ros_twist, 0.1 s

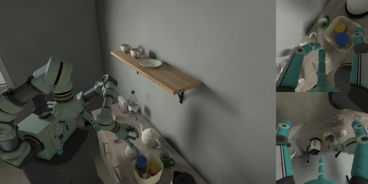R 407 -217 590, 0 0 -100, 0 100 0, 142, tips 0 -82 147, 71 41 147, -71 41 147. L 559 60 313, 58 36 -73, 39 -91 -14, 57, tips 0 86 146, 10 -6 147, -10 -6 147. Camera 737 -566 1008, -22 84 -51, 97 25 0

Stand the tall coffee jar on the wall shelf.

right_twist: {linear: {x: -0.001, y: -0.004, z: 0.000}, angular: {x: 0.00, y: 0.00, z: 0.00}}
right_gripper: {position: 0.142}
right_thumb: {thumb_x: 0.000, thumb_y: 0.000, thumb_z: 0.000}
right_index: {index_x: 0.000, index_y: 0.000, index_z: 0.000}
right_middle: {middle_x: 0.000, middle_y: 0.000, middle_z: 0.000}
left_twist: {linear: {x: -0.051, y: -0.067, z: -0.189}, angular: {x: 0.15, y: -0.57, z: 0.26}}
left_gripper: {position: 0.057}
left_thumb: {thumb_x: 0.000, thumb_y: 0.000, thumb_z: 0.000}
left_index: {index_x: 0.000, index_y: 0.000, index_z: 0.000}
left_middle: {middle_x: 0.000, middle_y: 0.000, middle_z: 0.000}
